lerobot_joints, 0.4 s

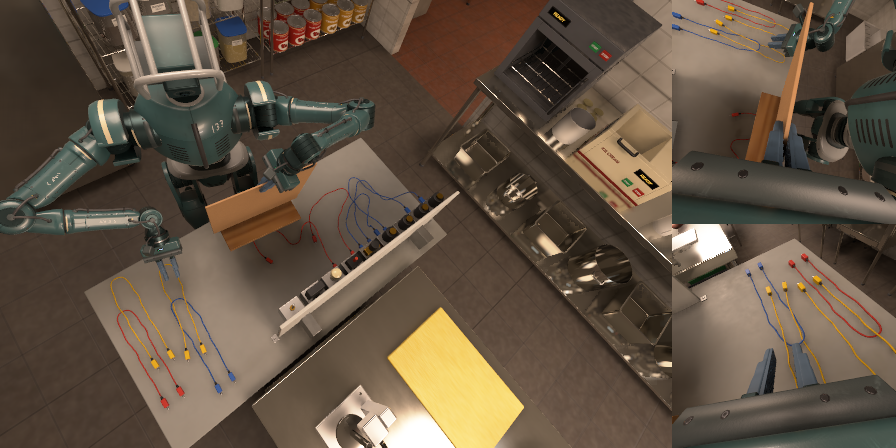R joints 87 55 -125 137 10 -74 107, 415 -199 119, 73 0 -68, 1 -100 0, 24. L joints 119 61 -88 119 136 -81 -12, 325 138 409, -9 -52 -85, -96 -18 21, 5. Torso joints 483. Base. Camera 798 20 1267, -32 30 -90, 35 92 19
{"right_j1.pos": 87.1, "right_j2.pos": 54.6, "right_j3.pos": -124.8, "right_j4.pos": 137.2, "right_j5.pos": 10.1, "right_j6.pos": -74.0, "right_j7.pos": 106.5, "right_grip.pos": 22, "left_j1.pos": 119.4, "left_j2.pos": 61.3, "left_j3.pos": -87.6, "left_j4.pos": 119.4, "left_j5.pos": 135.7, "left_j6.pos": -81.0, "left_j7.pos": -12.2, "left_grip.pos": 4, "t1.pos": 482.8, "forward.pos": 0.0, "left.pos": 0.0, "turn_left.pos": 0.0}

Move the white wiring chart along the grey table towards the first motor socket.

{"right_j1.pos": 87.0, "right_j2.pos": 54.6, "right_j3.pos": -124.9, "right_j4.pos": 137.3, "right_j5.pos": 10.0, "right_j6.pos": -74.1, "right_j7.pos": 106.6, "right_grip.pos": 22, "left_j1.pos": 119.5, "left_j2.pos": 61.2, "left_j3.pos": -87.5, "left_j4.pos": 119.1, "left_j5.pos": 136.1, "left_j6.pos": -81.2, "left_j7.pos": -12.1, "left_grip.pos": 0, "t1.pos": 483.0, "forward.pos": -11.7, "left.pos": 43.1, "turn_left.pos": 12.9}
